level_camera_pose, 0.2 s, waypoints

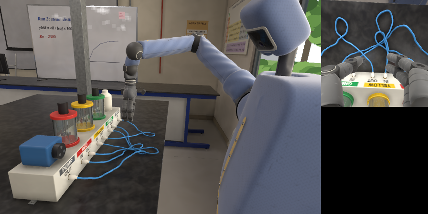R -159 352 1003, -2 100 1, -8 1 -100, 59, tips 0 -42 176, 15 40 178, -15 40 178. Base. Camera 1446, 1 28 96, 100 -4 0
R460588501498600501492501400059t500500500i500500500m500500500 B500500500

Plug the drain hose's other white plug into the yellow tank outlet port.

R473583497499600501491501400060i500501500
